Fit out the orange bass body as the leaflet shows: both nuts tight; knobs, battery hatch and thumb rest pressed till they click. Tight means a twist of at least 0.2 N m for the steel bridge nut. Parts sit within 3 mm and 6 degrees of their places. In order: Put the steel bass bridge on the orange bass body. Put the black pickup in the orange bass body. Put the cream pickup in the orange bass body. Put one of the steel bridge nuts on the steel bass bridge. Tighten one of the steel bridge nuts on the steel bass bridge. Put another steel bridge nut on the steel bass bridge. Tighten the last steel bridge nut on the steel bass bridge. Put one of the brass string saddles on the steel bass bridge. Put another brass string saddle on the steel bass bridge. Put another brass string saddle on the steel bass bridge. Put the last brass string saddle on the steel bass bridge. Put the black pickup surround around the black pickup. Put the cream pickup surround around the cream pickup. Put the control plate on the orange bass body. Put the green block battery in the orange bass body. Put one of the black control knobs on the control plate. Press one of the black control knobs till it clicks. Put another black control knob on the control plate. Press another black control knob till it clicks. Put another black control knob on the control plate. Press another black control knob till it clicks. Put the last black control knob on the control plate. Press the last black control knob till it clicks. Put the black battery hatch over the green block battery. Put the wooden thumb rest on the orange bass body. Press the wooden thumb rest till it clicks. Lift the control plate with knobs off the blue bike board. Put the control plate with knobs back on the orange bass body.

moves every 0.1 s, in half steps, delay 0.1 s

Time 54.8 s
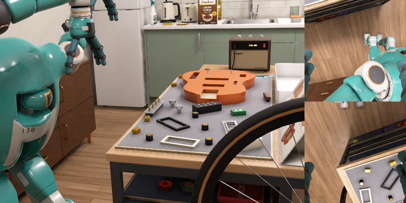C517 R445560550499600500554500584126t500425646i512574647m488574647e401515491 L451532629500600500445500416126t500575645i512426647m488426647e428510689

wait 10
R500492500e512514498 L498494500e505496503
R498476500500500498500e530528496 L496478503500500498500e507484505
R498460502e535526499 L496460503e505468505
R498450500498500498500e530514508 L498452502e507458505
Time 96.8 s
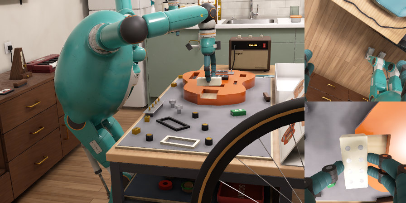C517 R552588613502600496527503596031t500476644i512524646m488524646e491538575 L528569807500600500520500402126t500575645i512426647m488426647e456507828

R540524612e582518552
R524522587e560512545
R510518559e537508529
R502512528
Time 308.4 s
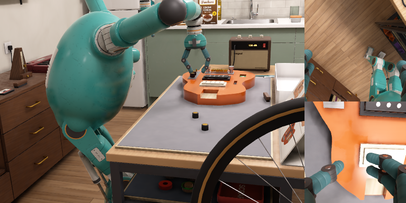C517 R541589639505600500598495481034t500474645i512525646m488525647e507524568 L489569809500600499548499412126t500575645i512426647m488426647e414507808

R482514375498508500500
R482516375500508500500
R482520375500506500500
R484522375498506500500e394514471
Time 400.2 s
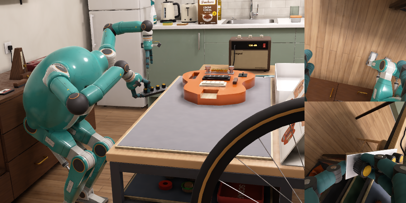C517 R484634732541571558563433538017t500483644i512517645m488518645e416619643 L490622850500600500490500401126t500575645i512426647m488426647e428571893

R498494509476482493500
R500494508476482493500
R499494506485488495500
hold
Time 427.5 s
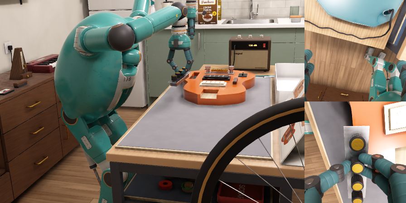C517 R526586642501600499592499461010t500487645i512513646m488514646e477543589 L551572788500600500490500400126t500575645i512426647m488426647e488510829

R519498600502490502500
R519498600502492502500
R519498600502492500500
R519498600500490500500
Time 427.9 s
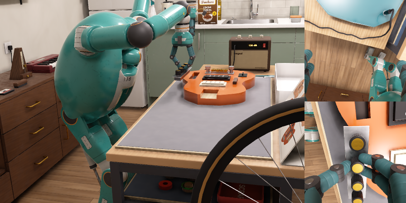C517 R530587663499600501595501467010t500487645i512513646m488514646e492543603 L551572788500600500490500400126t500575645i512426647m488426647e488510829

R519500598500490502500
R517500590502492502500
R515502581502494500500e536492564
R513508571500494500500e528494557
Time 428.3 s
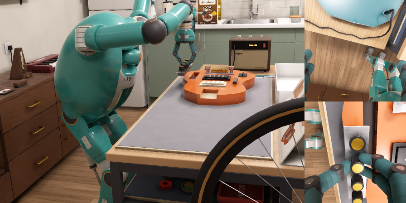C517 R533587681498600501596502473010t500487645i512513646m488514646e501543615 L551572788500600500490500400126t500575645i512426647m488426647e488510829

R513514561500496500500
R512516547502496500500
R509516533
R505510515
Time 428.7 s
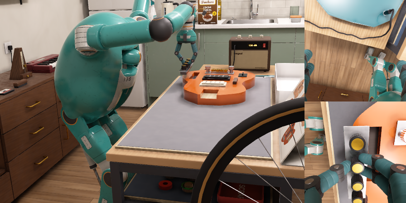C517 R536590696498600501597502477010t500487645i512513646m488514646e507543628 L551572788500600500490500400126t500575645i512426647m488426647e488510829

hold
Rt500514494i500489496m500486494
hold
hold
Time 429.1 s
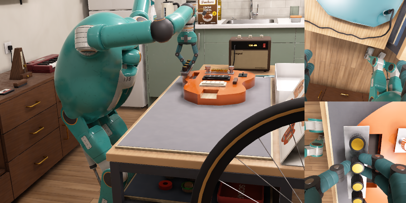C517 R536591697498600502597502477010t500487645i512513646m488514646e507544628 L551572788500600500490500400126t500575645i512426647m488426647e488510829

hold
R504500499
R509502496
R511502496
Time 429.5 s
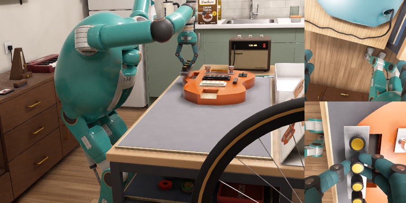C517 R537591696498600502597502477010t500486645i512513646m488514646e507544628 L551572788500600500490499400126t500575645i512426647m488426647e488510829

R509502496
R509502496498500500500
R509502494
R511500496
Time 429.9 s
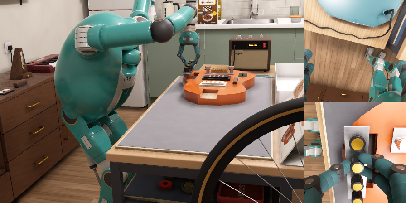C517 R539592695498600501597502477010t500486645i512513646m488514646e507544628 L551572788500600500490500400126t500575645i512426647m488426647e488510829

R511502496
R509502496
R509502494
R511502494
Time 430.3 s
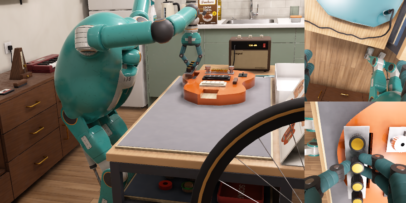C517 R541592694498600501597502477010t500486645i512513646m488514646e507545629 L551572788500600500490499400126t500575645i512426647m488426647e488510829

R511502496
R509502496
R509502496
R507502496
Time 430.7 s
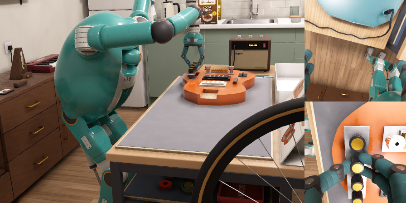C517 R544593693498600501597502477010t500486645i512513646m488514646e507545629 L551572788500600500490499400126t500575645i512426647m488426647e488510829

R504504497
R504504497
R504502497
R502502498
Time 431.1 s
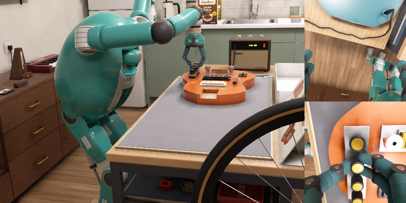C517 R545594693498600501597502477010t500486645i512513646m488514646e507546629 L551572788500600500490500400126t500575645i512426647m488426647e488510829

R498506498497500496500
R498508498494500493500
R498506500495500495500
R498506502493500497500
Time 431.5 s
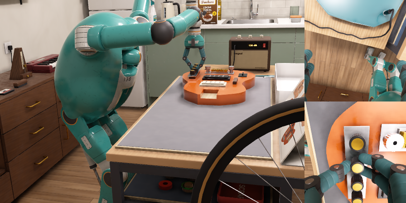C517 R545595692501600499597499477010t500486645i512513646m488514646e507546628 L551572788500600500490499400126t500575645i512426647m488426647e488510829

R498508502493500497500
R498510502494500499500
R498510502496500501500
R500510502
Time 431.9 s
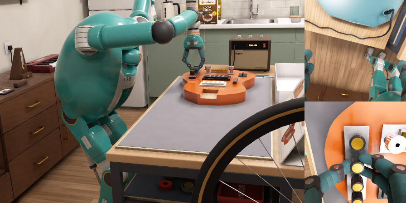C517 R544597693502600494597497477010t500486645i512513646m488514646e508546631 L551572788500600500490499400126t500575645i512426647m488426647e488510829

R500510500498500500500
R500508500498500500500
R500504500
hold
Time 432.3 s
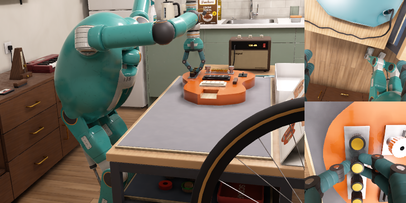C517 R544599693502600493597497477010t500486645i512513646m488514646e508547631 L551572788500600500490500400126t500575645i512426647m488426647e488510829

hold
R500502500t500509496i500493497m500491496
Rt500502499i500498499m500498499
R500500500t500499500i500501500m500501500
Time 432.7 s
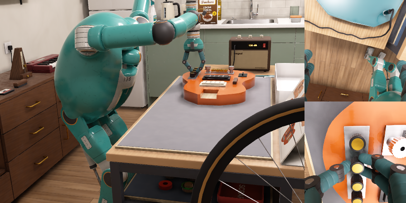C517 R544599693502600493597497477012t500486645i512514646m488515646e508547631 L551572788500600500490499400126t500575645i512426647m488426647e488510829

Rt500498500i500502500m500502500
Rt500497500i500503500m500503500
Rt500494500i500505500m500505500
Rt500491500i500509500m500509500
Ri500508500m500506500
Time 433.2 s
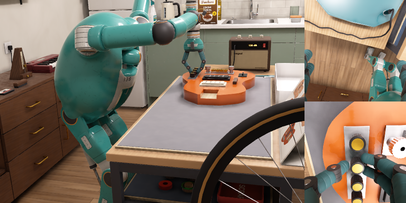C517 R544599693502600493597497477023t500479645i512519646m488520646e508547631 L551572788500600500490499400126t500575645i512426647m488426647e488510829

Ri500505501
hold
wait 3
R500498500
hold
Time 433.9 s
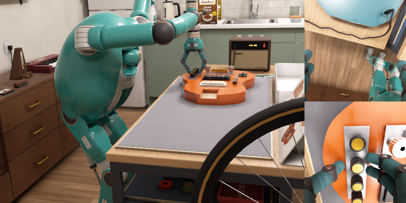C517 R544599693502600493597497477032t500475645i512524647m488524646e508547631 L551572788500600500490499400126t500575645i512426647m488426647e488510829

hold
R500492500t500499501i500501500m500502501
R500474500
R497450496m500501500
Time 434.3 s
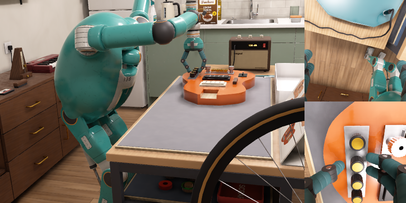C517 R545597693502600493597497477034t500474646i512525647m488525647e508545631 L551572788500600500490500400126t500575645i512426647m488426647e488510829

R490422484e490446490
R482410461500506500500t500495500i500505500m500505500e475422466
R468428427504526501500t500486500i500514500m500514500e459436431
R456454399506542501500t500483500i500517500m500517500
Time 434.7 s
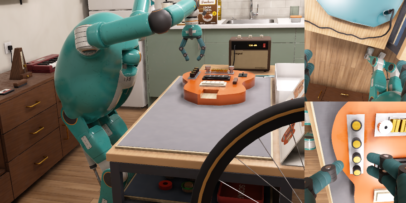C517 R541580685501600494595497469043t500469646i512530647m488530647e503533623 L551572788500600499490499400126t500575645i512426647m488426647e488510829

R450470386506544501500
R446476387504542501500
R444480389504542501500
R440482390504542501500
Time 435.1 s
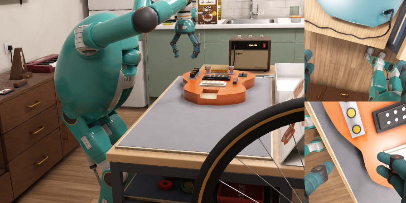C517 R529574660500600498580498440068t500457646i512542647m488542646e487531601 L551572788500600499490499400126t500575645i512426647m488426647e488510829

R434486391504540501500
R429488394502538502500e392494424
R425490397500536500500e383490437
R424492399500536500500
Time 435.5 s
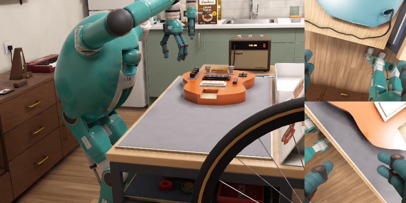C517 R514571637501600500560500420069t500456646i512543647m488542646e464530584 L551572788500600499490499400126t500575645i512426647m488426647e488510829

R420496402500536502500
R417496405498534502500
R415498405498532502500
R414498410500532500500
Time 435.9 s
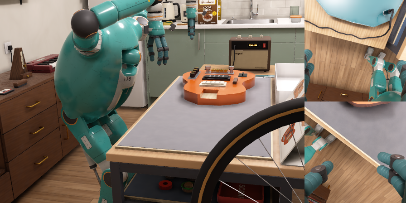C517 R497571617500600500538500407069t500456646i512543647m488542646e435530577 L551572788500600499490499400126t500575645i512426647m488426647e488510829

R416500411500532500500
R424500422498530502500
R445500440498522502500
R466500462500514500500
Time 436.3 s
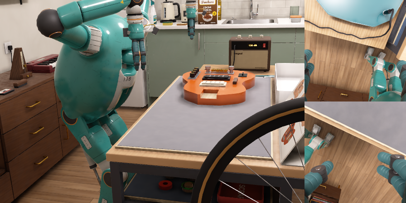C517 R481571600500600500518500402069t500456646i512543647m488542646e410528581 L551572788500600499490499400126t500575645i512426647m488426647e488510829

R484500483500508500500
hold
hold
R502500500
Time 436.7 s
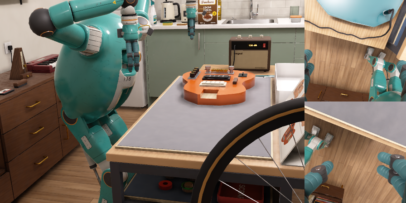C517 R479571598500600500514500401069t500456646i512543647m488542646e407528582 L551572788500600500490499400126t500575645i512426647m488426647e488510829

hold
hold
hold
hold
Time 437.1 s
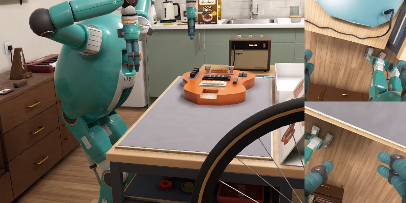C517 R479571598500600500514500401069t500456646i512543647m488542646e407528582 L551572788500600500490500400126t500575645i512426647m488426647e488510829

hold
hold
hold
hold
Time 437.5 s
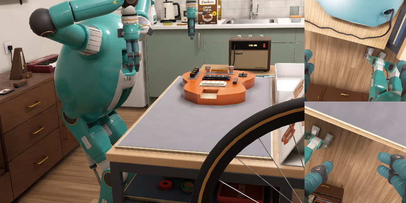C517 R479571598500600500514500401069t500456646i512543647m488542646e407528582 L551572788500600500490499400126t500575645i512426647m488426647e488510829

done
